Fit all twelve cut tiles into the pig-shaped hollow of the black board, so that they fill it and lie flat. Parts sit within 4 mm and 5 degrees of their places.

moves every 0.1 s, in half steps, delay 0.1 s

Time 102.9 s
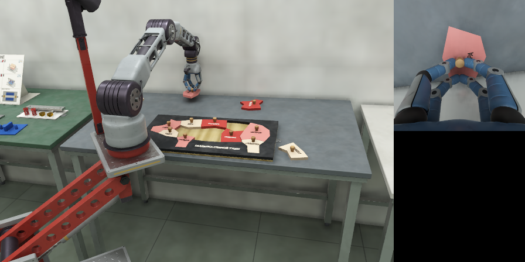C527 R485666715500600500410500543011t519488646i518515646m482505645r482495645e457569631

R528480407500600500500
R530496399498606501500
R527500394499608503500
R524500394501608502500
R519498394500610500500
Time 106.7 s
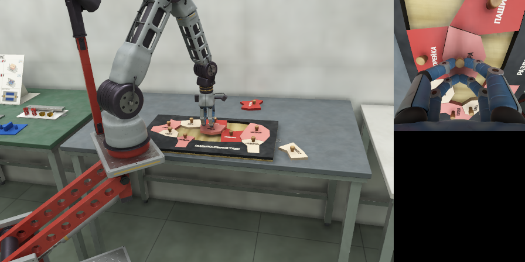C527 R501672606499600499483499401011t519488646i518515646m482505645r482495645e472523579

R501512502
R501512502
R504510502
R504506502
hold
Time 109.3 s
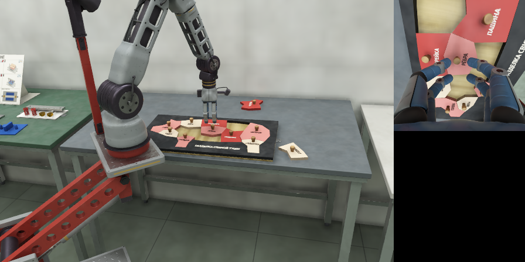C527 R506664603499600499496499400029t519477647i518523647m482522647r482478647e469519575

R605500413499414498500
R612500408499408498500
R616500408499406498500
R619500408500404500500
R621500412499404498500
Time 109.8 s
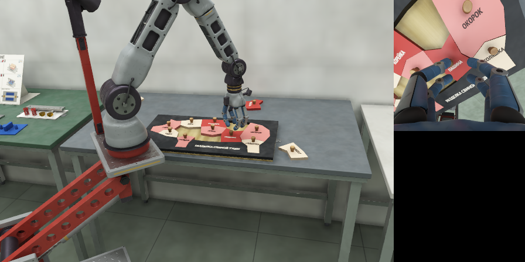C527 R530664584500600499559500419029t519477647i518522647m482522647r482478647e482522562

R621498414499404498500
R622500416499406498500
R623500418500406500500
R624502422500406500500
R623506425499406498500
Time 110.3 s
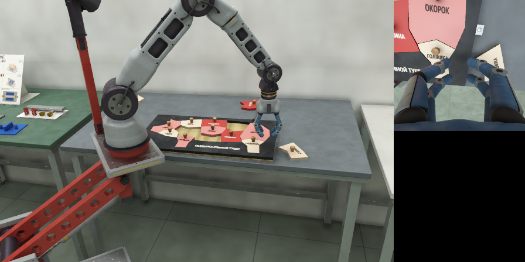C527 R560664562500600500599500487029t519477647i518522647m482522647r482478647e497531550

R610514434499416498500
R586524448499434498500
R553526468499456498500
R526520485499478498500
R509510496499492498500
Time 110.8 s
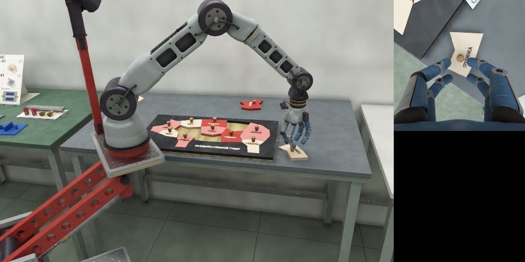C527 R585669547499600500586500551029t519477647i518522647m482522647r482478647e511545542

R503504501
hold
hold
hold
hold
R500510500
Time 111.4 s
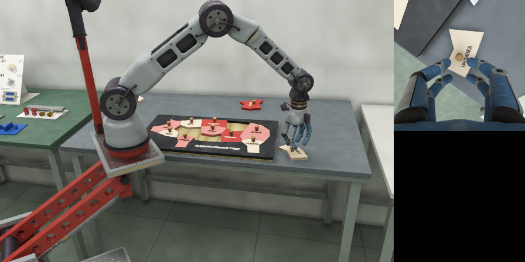C527 R585669547500600500585500552029t519477647i518522647m482522647r482478647e512547542

R500518500t500502500i500498500m500498500r500502500
R500528500t500506500i500495500m500495500r500505500
R500530500i500495500m500495500r500505500
R500528500t500506500i500495500m500495500r500505500
R500518500t500506500i500495500m500495500r500505500
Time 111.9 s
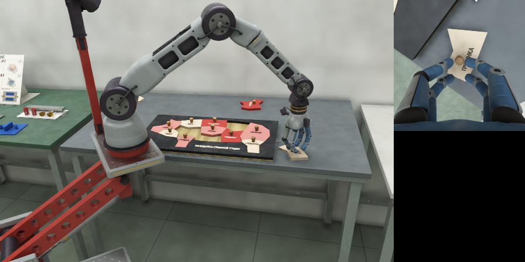C527 R585675547500600500586500552019t519483647i518518647m482518647r482482647e514549542

Rt500506500i500495500m500495500r500505500
Rt500501500i500499500m500495500r500505500
Rm500495500r500505500
R500502500m500495500r500505500
Rt500500499i500499499m500495500r500505500
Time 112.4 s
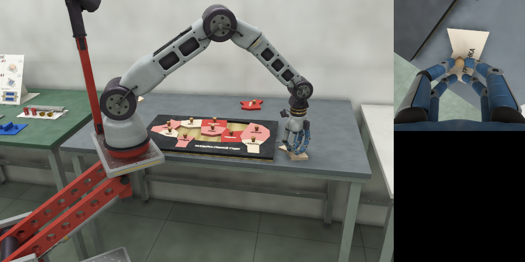C527 R585676547500600500586500552016t519485647i518517647m482511647r482489647e514550542

Rm500494500r500506500
Rt500505498i500493498m500495498r500505498
Rt500514494i500481492m500484491r500516491
Rt500522490i500471485m500474483r500526483
Rt500523488i500468482m500472481r500528481
Rt500522489i500468483m500473482
Rr500527483
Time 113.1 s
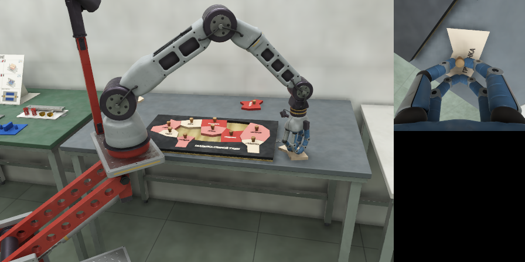C527 R585677547500600500586500552011t519488646i518515646m482505645r482495645e515551542

Rm500473483
R500494500
R500486500
R494466502500504500500
R486440505500510500500
R461428514500524500500
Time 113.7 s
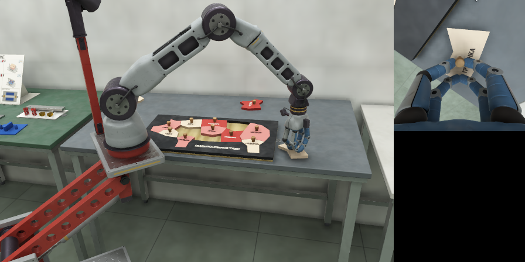C527 R585674547500600500586500551011t519488646i518515646m482505645r482495645e513549542

R429438527500546500500
R396462540501566502500
R379482547501580502500
R370496551500586500500
R368500555500588500500
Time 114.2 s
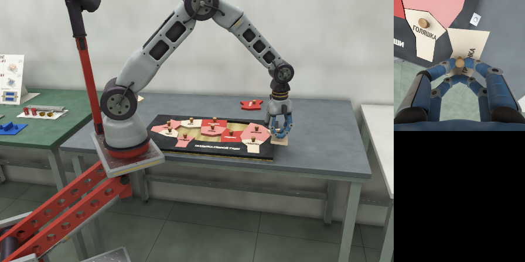C527 R566661554500600500599500510011t519488646i518515646m482505645r482495645e499532546

R367500558502586499500
R371500560503586501500
R371500563501588502500
R373500563501588502500
R373500563501588502500
